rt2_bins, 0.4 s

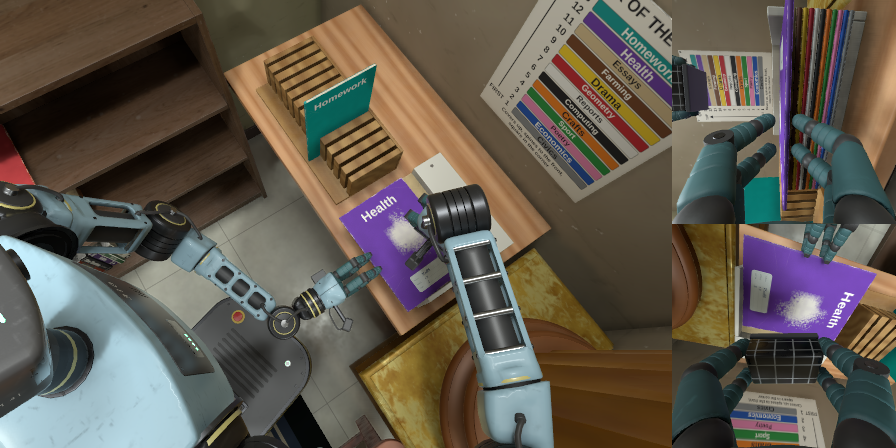R 547 -208 1034, 27 0 -96, 1 100 0, 67, tips 18 -41 132, 19 42 132, -19 42 132, -19 -41 132. L 450 -146 862, 96 -27 -7, -7 1 -100, 17, tips 18 16 131, 19 -17 131, -19 -16 131, -19 16 131. Base. Camera 246 -188 1724, 25 18 -95, 65 -76 3

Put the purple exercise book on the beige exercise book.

0 128 128 128 128 128 128 136 128 128 128 128 128 128 128 128 128 128 128 128 146 123 138 128 129 123 214 128 129 128 128 128 128 128 128 128 128 128 128 128 128 128
